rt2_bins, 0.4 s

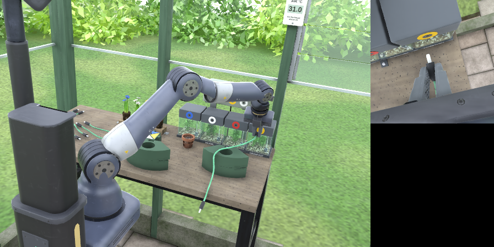R 605 -406 135, 37 1 -93, 1 -100 0, 12. Base. Camera -749 -562 746, 86 30 -41, 36 -93 7

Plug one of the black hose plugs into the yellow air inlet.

0 128 129 129 128 128 128 254 128 128 128
